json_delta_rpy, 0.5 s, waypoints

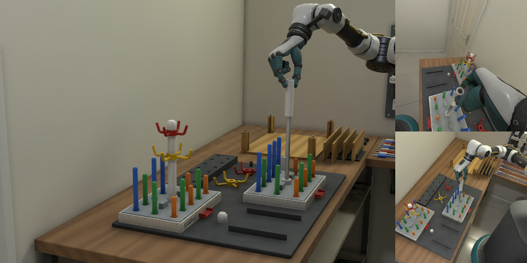R 434 -301 324, -6 36 -93, 96 29 5, 6, tips 15 33 124, 15 63 125, 7 45 63, -10 43 55, -22 42 51. Base. Camera 925 1207 541, -15 -96 -22, -99 16 0

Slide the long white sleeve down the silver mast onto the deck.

{"arm": {"position": {"x": 0.4, "y": -0.2, "z": -128.5}, "rotation": {"roll": 0.0, "pitch": 0.1, "yaw": 0.0}, "grip": 0.00, "thumb": {"thumb_x": 2.5, "thumb_y": 14.9, "thumb_z": -5.0}, "index": {"index_x": 2.1, "index_y": -14.9, "index_z": -4.9}, "middle": {"middle_x": 0.0, "middle_y": 0.0, "middle_z": -0.1}, "ring": {"ring_x": -0.1, "ring_y": 0.3, "ring_z": -0.3}, "little": {"little_x": 0.6, "little_y": -0.7, "little_z": 0.1}}, "base": {"forward": 0.1, "left": 0.0, "turn_left": 0.0}}
